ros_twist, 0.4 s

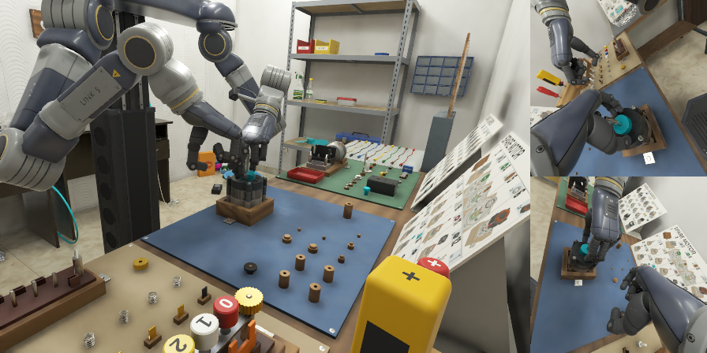R 407 -163 153, 0 0 -100, 58 81 0, 23, tips 16 21 106, 17 74 108, 6 44 74, -10 40 66, -21 39 60. L 370 -10 114, 0 1 -100, -17 99 1, 47, tips 15 -15 124, 23 -78 126, 6 -78 125, -10 -40 66, -21 -39 60. Base. Camera 764 -585 332, -49 82 -32, 85 53 6

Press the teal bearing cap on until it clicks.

right_twist: {linear: {x: 0.000, y: 0.000, z: 0.000}, angular: {x: 0.00, y: 0.00, z: 0.00}}
right_gripper: {position: 0.023}
right_thumb: {thumb_x: 0.000, thumb_y: 0.000, thumb_z: 0.000}
right_index: {index_x: 0.000, index_y: 0.000, index_z: 0.000}
right_middle: {middle_x: 0.000, middle_y: 0.000, middle_z: 0.000}
right_ring: {ring_x: 0.000, ring_y: 0.000, ring_z: 0.000}
right_little: {little_x: 0.000, little_y: 0.000, little_z: 0.000}
left_twist: {linear: {x: 0.000, y: -0.001, z: -0.004}, angular: {x: 0.00, y: 0.00, z: 0.00}}
left_gripper: {position: 0.033}
left_thumb: {thumb_x: 0.000, thumb_y: -0.010, thumb_z: 0.000}
left_index: {index_x: 0.000, index_y: 0.012, index_z: 0.000}
left_middle: {middle_x: 0.000, middle_y: 0.010, middle_z: 0.000}
left_ring: {ring_x: 0.000, ring_y: -0.001, ring_z: -0.003}
left_little: {little_x: 0.000, little_y: 0.000, little_z: 0.000}
cmd_vel: {linear: {x: 0.000, y: 0.000}, angular: {z: 0.000}}
